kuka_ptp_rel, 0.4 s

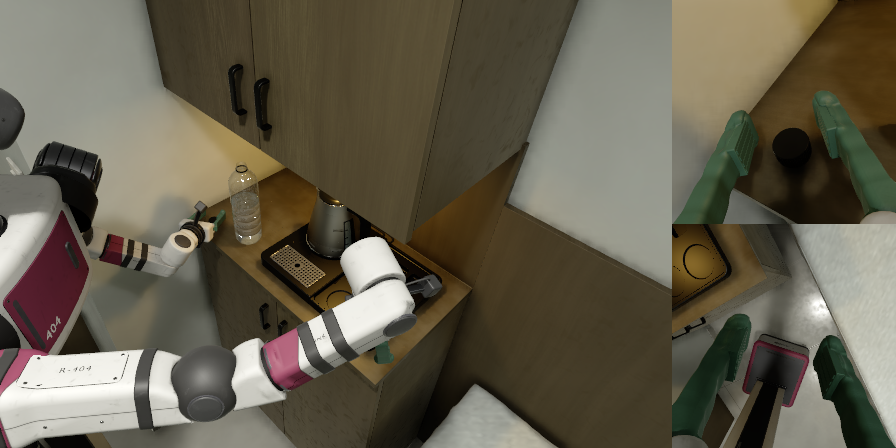R joints 81 8 39 -156 103 -162, 609 -20 317, 18 18 -97, 3 -98 -18, 50. L joints -29 23 83 -63 -61 -60, 193 573 45, 20 94 -27, 98 -20 0, 44. Torso joints 929. Camera 501 -459 961, 4 74 -67, 100 -1 5

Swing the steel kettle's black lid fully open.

R: PTP_REL {A1 0.61, A2 -0.15, A3 -1.51, A4 -0.12, A5 -0.80, A6 -0.22}
L: PTP_REL {A1 -3.71, A2 -12.12, A3 18.17, A4 -4.55, A5 -0.36, A6 -17.05}
